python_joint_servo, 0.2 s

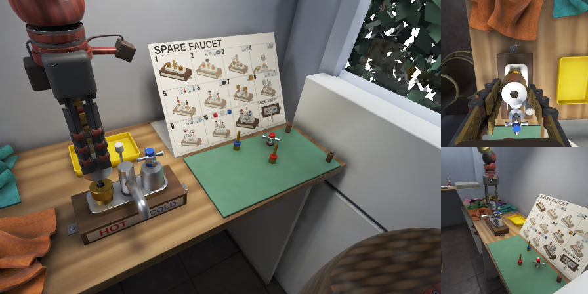R joints -43 21 28 95 0 35 -68, 440 384 1044, 1 0 -100, 93 36 1, 47. Torso joints 380. Camera 57 256 1350, 76 -20 -62, -19 -98 9
arm.servo_j([-0.753, 0.364, 0.495, 1.653, -0.003, 0.619, -1.184])
arm.gripper.move(0.047)
torso.move(0.380)

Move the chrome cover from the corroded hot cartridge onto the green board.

arm.servo_j([-0.733, 0.310, 0.473, 1.674, -0.002, 0.675, -1.205])
arm.gripper.move(0.041)
